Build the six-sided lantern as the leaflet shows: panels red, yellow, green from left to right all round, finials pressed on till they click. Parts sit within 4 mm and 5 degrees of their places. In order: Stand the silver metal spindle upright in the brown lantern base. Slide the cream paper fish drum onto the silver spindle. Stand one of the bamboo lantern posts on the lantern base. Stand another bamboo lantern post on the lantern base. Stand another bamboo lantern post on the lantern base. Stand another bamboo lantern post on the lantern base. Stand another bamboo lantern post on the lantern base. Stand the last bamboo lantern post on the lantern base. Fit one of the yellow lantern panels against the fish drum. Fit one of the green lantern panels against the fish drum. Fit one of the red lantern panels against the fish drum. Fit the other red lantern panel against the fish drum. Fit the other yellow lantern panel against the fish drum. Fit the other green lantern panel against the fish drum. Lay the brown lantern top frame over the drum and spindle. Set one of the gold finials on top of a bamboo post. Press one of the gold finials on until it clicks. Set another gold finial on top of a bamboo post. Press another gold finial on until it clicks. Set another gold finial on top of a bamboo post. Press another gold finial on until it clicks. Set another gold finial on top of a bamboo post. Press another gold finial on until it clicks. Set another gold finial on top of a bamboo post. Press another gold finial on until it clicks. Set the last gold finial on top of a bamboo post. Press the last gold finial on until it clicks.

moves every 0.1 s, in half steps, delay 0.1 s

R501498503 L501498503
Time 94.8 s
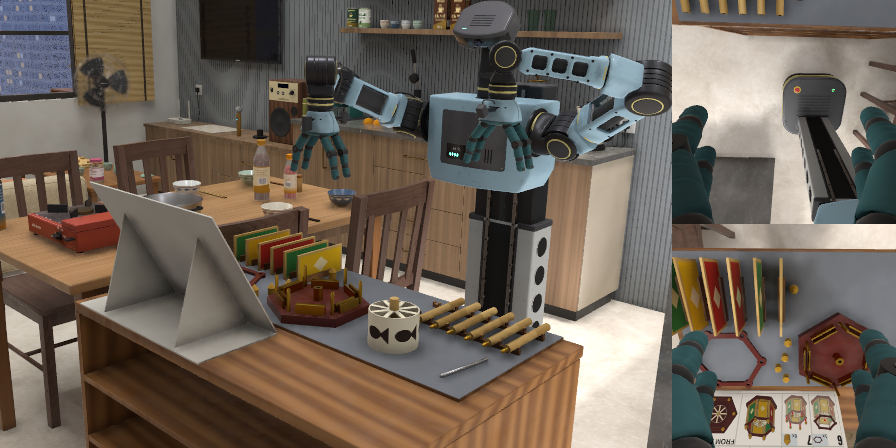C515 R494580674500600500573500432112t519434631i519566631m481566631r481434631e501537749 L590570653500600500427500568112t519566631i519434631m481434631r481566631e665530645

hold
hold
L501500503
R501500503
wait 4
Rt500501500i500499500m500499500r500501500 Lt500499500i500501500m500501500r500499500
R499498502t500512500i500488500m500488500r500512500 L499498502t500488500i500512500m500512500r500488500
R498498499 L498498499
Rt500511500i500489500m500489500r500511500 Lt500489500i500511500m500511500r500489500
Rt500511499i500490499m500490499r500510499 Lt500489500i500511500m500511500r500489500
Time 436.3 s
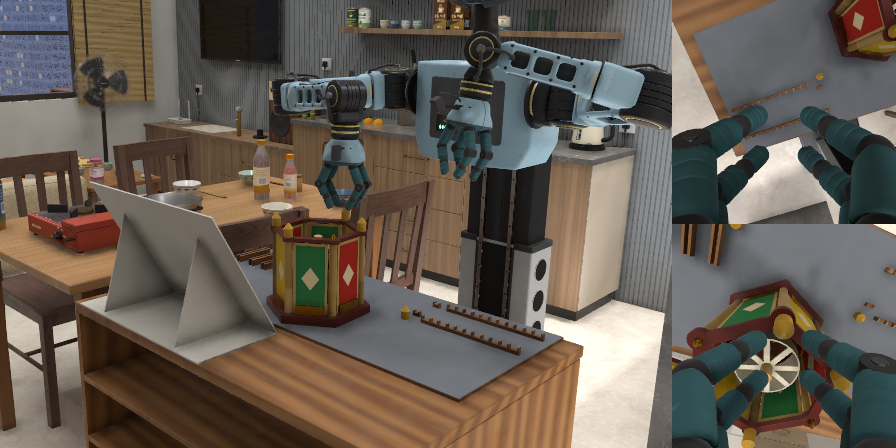C515 R506590638499600498591500460025t518480631i519521631m481521631r481479631e477542709 L560565596485599492456500590024t519520631i519480631m481480631r481520631e641530582

R501498503
hold
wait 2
R500502500t500504501i500496501m500495500r500506500
Ri500496501
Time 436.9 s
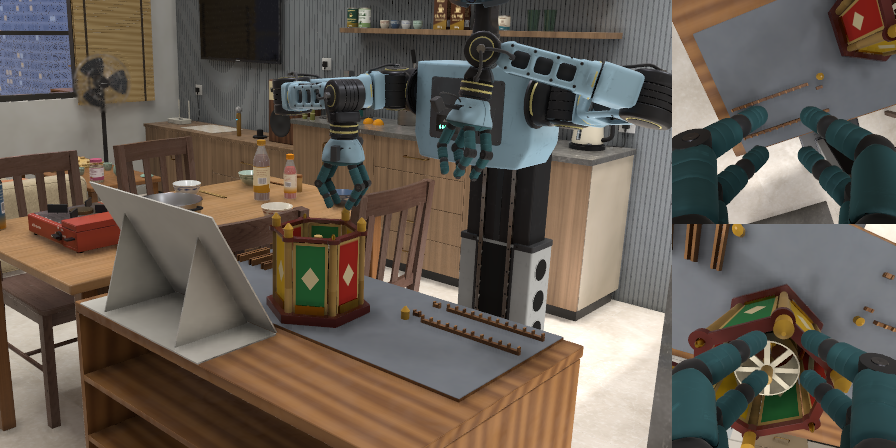C515 R506590638500600500591500460025t518480631i519521631m481521631r481479631e477542708 L560565596485598492456500590024t519520631i519480631m481480631r481520631e641530582

Rt500505500i500495500m500495500r500506500
R501502503t500506500i500494500m500494500r500506500
Rt500506500i500494500m500495500r500506500
Rt500505500i500494500m500495500r500506500
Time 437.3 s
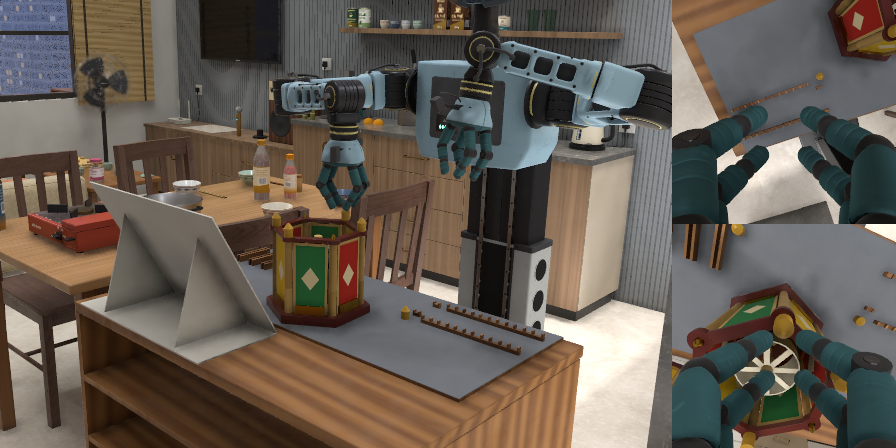C515 R506591637500600500591500460014t518485631i519516631m481516631r481485631e477542708 L560565596485599492456500590024t519520631i519480631m481480631r481520631e641530582

Rt500506500i500494500m500494500r500506500
Rt500506500i500494500m500495500r500506500
R501506503t500506500i500494500m500494500r500506500
R501514503t500501499i500498499m500498499r500502499
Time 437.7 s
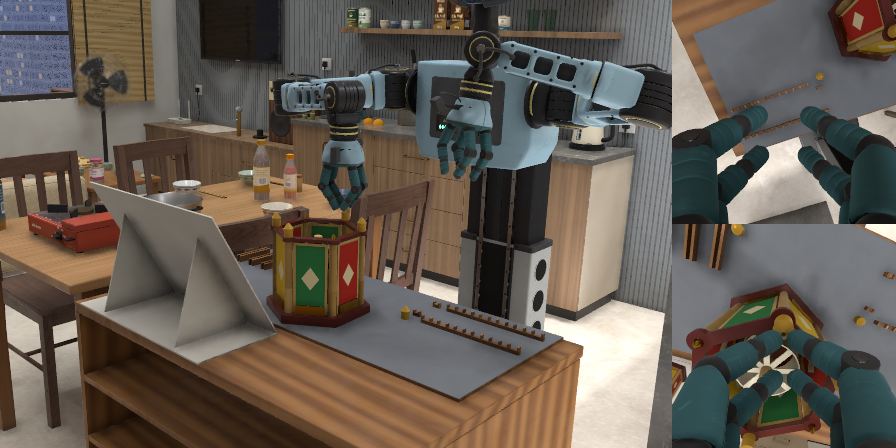C515 R506591637500600500591500460000t518492631i519509632m481509631r481492631e477542708 L560565596485598492456500590024t519520631i519480631m481480631r481520631e641530582

R501520503t500508496i500488494m500489495r500511494e499502502
R501520503t500505498i500493497m500493497r500507497
R499520502t500506498i500491496m500491496r500509496
R499522502i500491497
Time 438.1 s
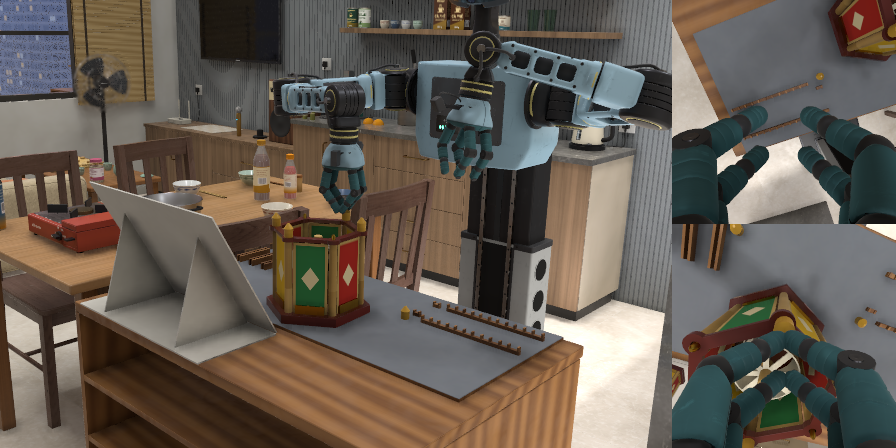C515 R507593637500600500591500460000t518495630i519506631m481507631r481495631e477542708 L560565596484598492456500590024t519520631i519480631m481480631r481520631e641530582

R499522502r500509496
hold
hold
R499504502t500504498i500493497m500493497r500507497
